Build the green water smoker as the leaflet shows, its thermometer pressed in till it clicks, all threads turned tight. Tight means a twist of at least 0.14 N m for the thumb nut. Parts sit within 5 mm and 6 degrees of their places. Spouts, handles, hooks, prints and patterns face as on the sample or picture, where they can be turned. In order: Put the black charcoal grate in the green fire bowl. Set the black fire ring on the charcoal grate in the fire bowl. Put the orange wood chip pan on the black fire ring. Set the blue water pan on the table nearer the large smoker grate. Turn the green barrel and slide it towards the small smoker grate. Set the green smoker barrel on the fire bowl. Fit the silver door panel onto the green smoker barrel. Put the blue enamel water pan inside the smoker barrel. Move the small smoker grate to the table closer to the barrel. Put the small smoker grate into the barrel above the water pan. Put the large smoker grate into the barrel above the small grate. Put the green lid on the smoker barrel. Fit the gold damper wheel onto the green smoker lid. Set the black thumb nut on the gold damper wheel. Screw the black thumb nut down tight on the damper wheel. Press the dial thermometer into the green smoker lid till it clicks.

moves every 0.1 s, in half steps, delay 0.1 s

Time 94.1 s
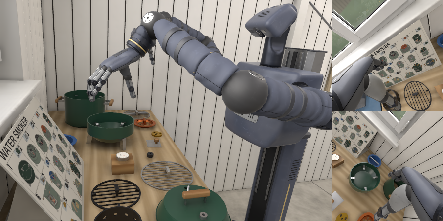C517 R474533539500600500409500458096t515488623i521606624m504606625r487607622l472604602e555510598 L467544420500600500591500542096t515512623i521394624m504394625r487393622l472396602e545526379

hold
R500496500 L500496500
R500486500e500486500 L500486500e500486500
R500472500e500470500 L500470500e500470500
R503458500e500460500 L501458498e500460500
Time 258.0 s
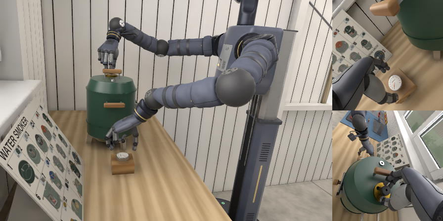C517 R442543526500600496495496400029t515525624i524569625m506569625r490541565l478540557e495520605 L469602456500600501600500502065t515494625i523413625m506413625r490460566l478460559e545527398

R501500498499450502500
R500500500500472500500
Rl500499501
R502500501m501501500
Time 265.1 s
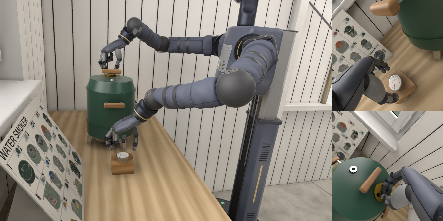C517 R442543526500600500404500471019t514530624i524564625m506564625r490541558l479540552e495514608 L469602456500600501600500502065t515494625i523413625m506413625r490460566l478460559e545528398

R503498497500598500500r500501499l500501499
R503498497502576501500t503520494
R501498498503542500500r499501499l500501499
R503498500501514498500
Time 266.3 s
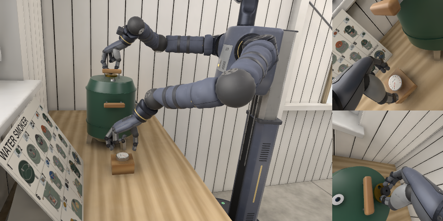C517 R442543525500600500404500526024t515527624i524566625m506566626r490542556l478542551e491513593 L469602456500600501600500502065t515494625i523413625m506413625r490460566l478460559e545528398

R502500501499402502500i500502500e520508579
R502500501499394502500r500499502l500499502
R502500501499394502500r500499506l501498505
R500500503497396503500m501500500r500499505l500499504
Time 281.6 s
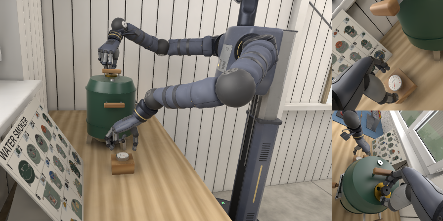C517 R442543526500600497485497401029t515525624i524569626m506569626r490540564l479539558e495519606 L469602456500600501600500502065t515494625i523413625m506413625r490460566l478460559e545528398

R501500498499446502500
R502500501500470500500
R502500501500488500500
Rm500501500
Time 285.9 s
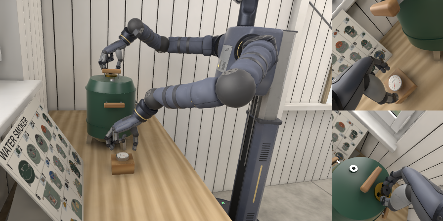C517 R442544526499600500411499454028t515526624i524569626m506568625r490542557l478542553e495515608 L469602456500600501600500502065t515494625i523413625m506413625r490460566l478460559e545528398

R499498502496404502500
R499500502496406502500r500500502l501499503
R498500499497408500500
R498500499497408500500r500500502l500500501
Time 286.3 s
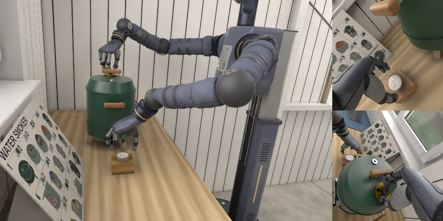C517 R442543526499600497464497407029t515525624i524569626m506569625r490541562l478539558e496518611 L469602456500600501600500502065t515494625i523413625m506413625r490460566l478460559e545528398

R498500499497412500500r500500502l500500501
R500500500499430502500r500500502
R501500498499450502500r500500502
R502500501500474500500l501500501
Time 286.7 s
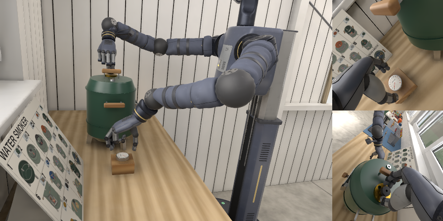C517 R442543526501600495524495403028t515525624i524569626m506568625r490541564l478539559e492517596 L469602456500600501600500502065t515494625i523413625m506413625r490460566l478460559e545528398

Rr500499501
hold
Rr500499501
Rt500503500i500494499m500497500
R498500499503500503500t500504500m500496500
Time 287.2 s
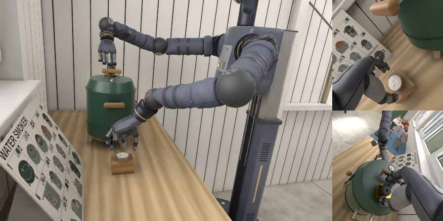C517 R442543526501600496527495404028t515525624i524569626m506568625r490540566l479539560e492517595 L469602456500600501600500502065t515494625i523413625m506413625r490460566l478460559e545528398

R498498499506500502500i500495500m500495500
R500498500507500501500t500504500i500501500m500501500
R499500502504506501500t501507498i499497499m500497498r500500499l500500499
R499500502502534501500t502515496i498492498m500493497r500500497l500500497
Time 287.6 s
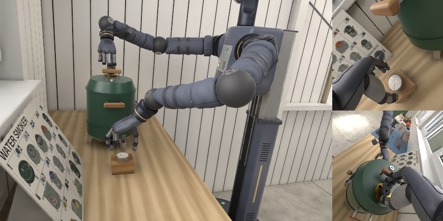C517 R442543526500600500527500404023t515528624i524565626m506566625r490540566l479539560e491516594 L469602456500600501600500502065t515494625i523413625m506413625r490460566l478460559e545528398

R500500500502566501500m500492497l501500497e516506565
R502500501500586500500t501514496i499491498m500492498r500500497
R502500501500594500500t501517495i499490497m499491497r500500497l501501498
R502500501500596500500t502519494i498490497m499490497l500500498
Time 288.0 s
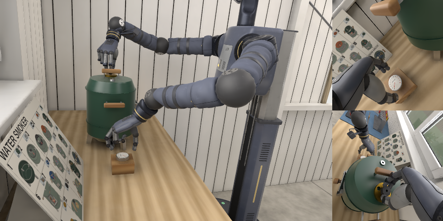C517 R442543526500600500477500403020t514530624i524564625m506566625r490540562l479539557e494517605 L469602456500600501600500502065t515494625i523413625m506413625r490460566l478460559e545528398

R502500501500596500500t504521493i498489496m500489496r500500497l500500498
R502500501500598500500m500489496l500500498e500500500
R500500500500604500500r500501497l500501498
R501500498498610499500l500501498
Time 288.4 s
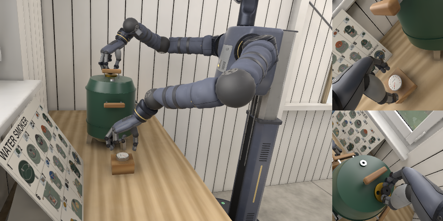C517 R442544526500600501418500443019t514530624i524563625m506565625r490540559l479540554e496515611 L469602456500600501600500502065t515494625i523413625m506413625r490460566l478460559e545528398

R501500498500616500500
R501500498500608500500r500501498l500501498e479476425
R501500498500590500500
R500498500502560501500
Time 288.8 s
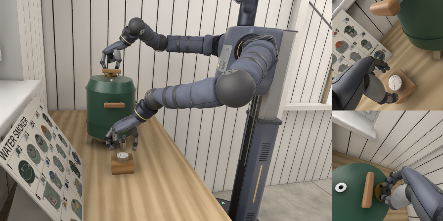C517 R442543525500600499402500519019t514530624i524563625m506565625r490541557l478541552e492513598 L469602456500600501600500502065t515494625i523413625m506413625r490460566l478460559e545528398

R500498500503526500500r500502499
R502498501501506498500t504517494i498491497m500491496
Rt504514496i498493498m500493497
hold
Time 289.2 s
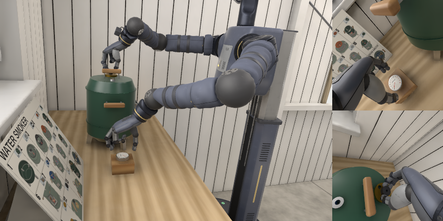C517 R442544526500600500407500538019t514530624i524563625m506565625r490543556l478542551e491511591 L469602456500600501600500502065t515494625i523413625m506413625r490460566l478460559e545528398

hold
hold
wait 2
R501498498500504500500t502510497i499494498m500495498
R503498500500502500500t501503500i500498500m500499500
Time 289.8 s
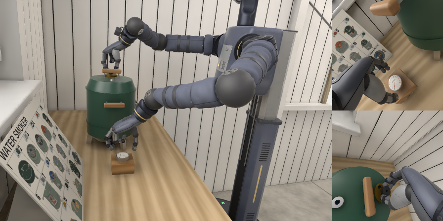C517 R442543526500600500407500538020t515529624i524563625m506565625r490543555l478542551e491511591 L469602456500600501600500502065t515494625i523413625m506413625r490460566l478460559e545528398

R503498500500478500500t500499500i500501500m500501500
R502500501500450500500t500498500i500502500m500502500
R502500501499422502500t500497500i500503500m500503500e513504565
R502500501499404502500
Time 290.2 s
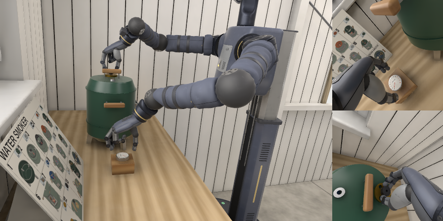C517 R442543525500600501401500514025t515527624i524566625m506567625r490543555l478542551e491512596 L469602456500600501600500502065t515494625i523413625m506413625r490460566l478460559e545528398

R502500501499394502500m500501500
R502500501499394502500t500499500i500502500r500499502l500499501
R499500502497398503500r500498506l501498505
R499500502496404502500i499501500r500498504l501499504
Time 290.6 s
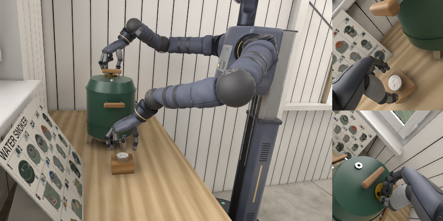C517 R443543526499600500419499441028t515525624i524568626m506569625r490542557l478541552e496515610 L469602456500600501600500502065t515494625i523413625m506413625r490460566l478460559e545528398

R499500502497406500500r500497504l500499503
R497500500497406500500r500498504l500500502
R497500500497408500500
R500500500497410500500l500500502
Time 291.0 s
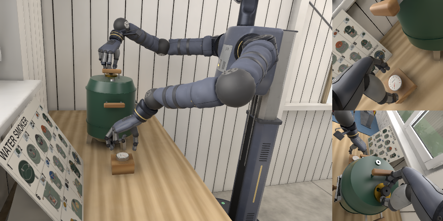C517 R442543526500600497477497403029t515525624i523569626m506569625r490539563l478540556e496518609 L469602456500600501600500502065t515494625i523413625m506413625r490460566l478460559e545528398

R501500498497426500500r500501502
R501500498499446502500l500500502
R500500500500470500500m500501500l501499502
hold
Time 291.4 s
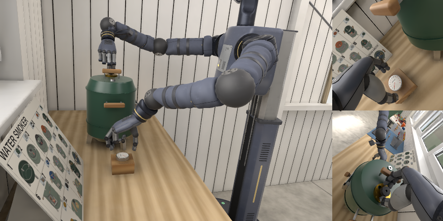C517 R442543526502600495527495404028t515525624i523569626m506568625r490540565l478539559e492517595 L469602456500600501600500502065t515494625i523413625m506413625r490460566l478460559e545528398

R500498500502498501500m500502500
hold
R503500500t500502500i500497500m500499500
R503500500502500501500t500505500i500494500m500496500
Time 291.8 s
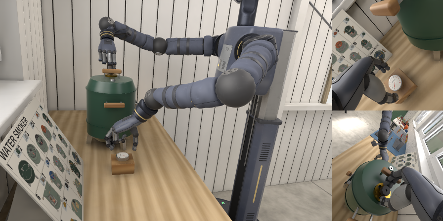C517 R442543526501600496528496404029t515525624i523569626m506569625r490540566l479539560e492517595 L469602456500600501600500502065t515494625i523413625m506413625r490460566l478460559e545528398

R500500500504500501500m500496500
R500500500506500502500t500504500i500499499m500496500e497488497
R500500500506502502500t501506498i499495498m500498499e499488502
R499500502504530501500t501515496i499491498m500495498r500500498l500500498e507502529
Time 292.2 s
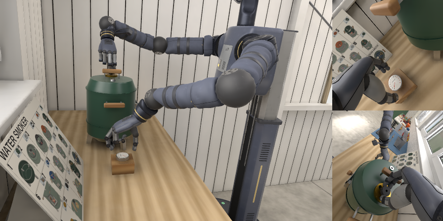C517 R442543525500600499527500404022t515528625i524566625m506566625r490540566l479539560e492515595 L469602456500600501600500502065t515494625i523413625m506413625r490460566l478460559e545528398

R499500502503562500500t501515495i499491498m500494497r500500497l501500497
R500500503500584500500t502516496i499491498m500494498
R500500503499594502500t502516495i498490497m500493497r500500497l501501497
R502500501499596502500t503518494i498488497m500491497r500500497e516486552
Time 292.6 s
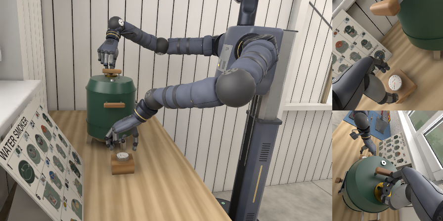C517 R442543526500600501480501402021t514530624i524565626m506565625r491540563l479539557e494517604 L469602456500600501600500502065t515494625i523413625m506413625r490460566l478460559e545528398

R500500500500594500500t503520493i498487496l500500498
R500500500500596500500t503521493m499490496r499500497l500500498e500494503
R500500500500602500500l500500498
R498500499498610499500r500501498l500501498
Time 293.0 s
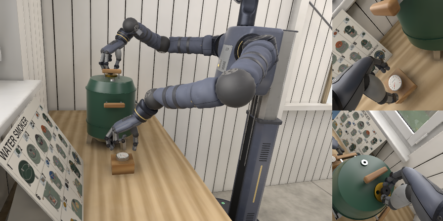C517 R443543526500600501420500440020t514530624i524564626m506565625r490540559l479539554e496515611 L470602456500600501600500502065t515494625i523413625m506413625r490460566l478460559e545528398

R498500499500616500500
R498500499500610500500e479482425
R498500499502594501500t504522493m500491497r499501499l500501499
R500498500502566501500
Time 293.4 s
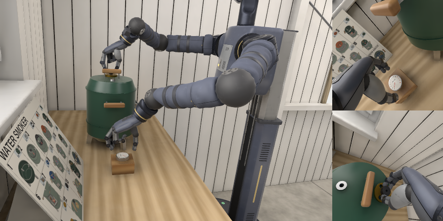C517 R442543525500600500401500517020t514530624i524564625m506564624r490541558l479540552e492512599 L469602456500600501600500502065t515494625i523413625m506413625r490460566l478460559e545528398

R500498500500532500500
Rt503519494i498489497m500492497r500501499l500501499
Rt503515496i498491498m500495498
Rr500501499
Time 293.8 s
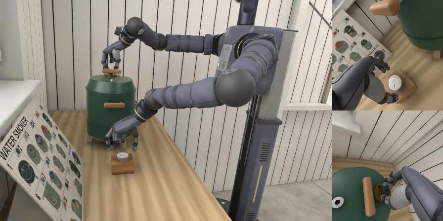C517 R442543525500600500407500538020t515530624i524564626m506564625r490542556l478542551e491511592 L469602456500600501600500502065t515494625i523413625m506413625r490460566l478460559e545527398

R500500500500502500500t501508498i499495499m500497499
R500500500500504500500t500501500i500499500m500499500r500500501
R500500500500494500500t500499500i500501500m500501500r500499501
R502500501500468500500t500498500i500503500m500503500
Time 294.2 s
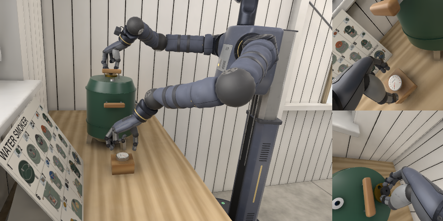C517 R442543525500600500408500538022t515528625i524565626m506565625r490542556l478542551e491511591 L469602456500600501600500502065t515494625i523413625m506413625r490460566l478460559e545527398

R502502501500438500500t500497499i500504499m500504499e510500554
R502502501500412500500m500503500
R500500503499398502500t500498500m500501500r500500502l500499502
R500500503499394502500r500498503l500499503
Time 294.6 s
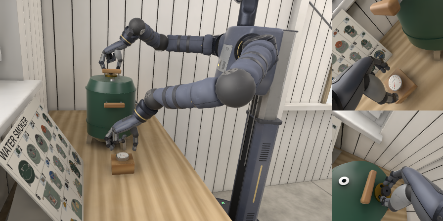C517 R442544525500600500401500488029t515525624i524569625m506569625r490541557l478542551e493512601 L469602456500600501600500502065t515494625i523413625m506413625r490460566l478460559e545528398

R502498501497396503500r500499505l501497504
R500498500497400503500l501498505
R497498500497404500500r500499503l500500503
R497500500497406500500r500500502l500500503
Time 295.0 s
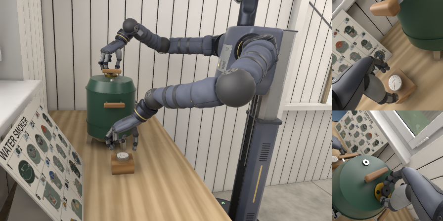C517 R442543526498600499437498423030t515524624i524569625m506569625r490540562l479539556e496516612 L469602456500600501600500502065t515494625i523413625m506413625r490460566l478460559e545528398

R500500500496406502500r500500502
R500500500497408500500r500500502
R500500500497416500500r500500502l501500501
R498498499499434502500e483484442
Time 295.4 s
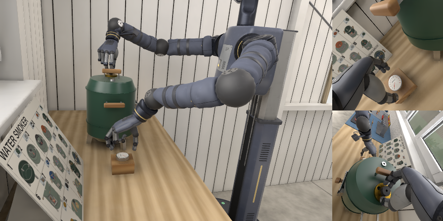C517 R442543526501600496500496400030t515524624i524569625m506569625r490539565l478539559e494519605 L469602456500600501600500502065t515494625i523413625m506413625r490460566l478460559e545528398

R500500500499456502500r500501501
R503500500500478500500m501501501
Rm501502501
Rm501502501
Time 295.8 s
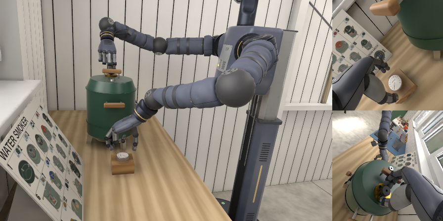C517 R442543526502600495528495404030t515524624i524569625m506568625r490540566l479539559e492516596 L469602456500600501600500502065t515494625i523413625m506413625r490460566l478460559e545528398

hold
Rm500502500
hold
R497500500
R497502500
Rm499500500
